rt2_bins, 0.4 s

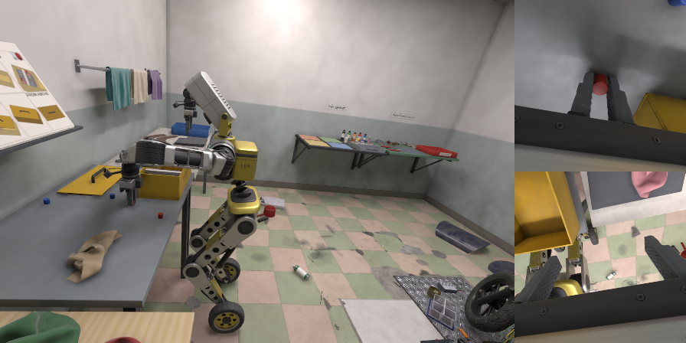R 254 -320 1081, 0 0 -100, 0 -100 0, 110. L 428 168 836, 0 0 -100, -4 -100 0, 19. Base. Camera 70 1156 1400, -17 -92 -35, -98 13 13

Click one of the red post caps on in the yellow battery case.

0 128 128 128 128 128 128 0 128 128 154 128 128 128 255 128 128 128
